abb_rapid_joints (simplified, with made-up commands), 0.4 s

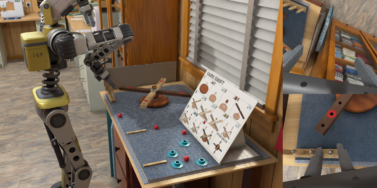R joints 96 -5 -126 121 -133 79 136, 333 23 124, 57 3 -82, 6 -100 0, 30. L joints 144 81 -103 122 -71 108 -136, 324 340 437, 26 0 -97, 0 100 0, 110. Torso joints 476. Base. Camera -227 -1614 778, 38 84 -39, 90 -43 -2
T_ROB_R: MoveAbsJ [96.3,-4.9,-125.8,120.9,-133.2,79.2,136.3], v10, fine, tool0;
T_ROB_R: g_MoveTo 30.0;
T_ROB_L: MoveAbsJ [144.2,80.8,-103.1,121.9,-70.6,108.3,-136.4], v10, fine, tool0;
T_ROB_L: g_MoveTo 110.0;
Set_torso [476.1];
Set_base [0.0,0.0,0.0];

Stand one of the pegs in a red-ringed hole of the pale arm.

T_ROB_R: MoveAbsJ [91.1,-7.3,-131.4,116.0,-138.4,77.1,138.9], v150, fine, tool0;
T_ROB_L: MoveAbsJ [144.5,80.4,-102.9,121.4,-70.2,108.7,-136.4], v10, fine, tool0;
Set_torso [472.3];
Set_base [-0.1,0.0,0.0];
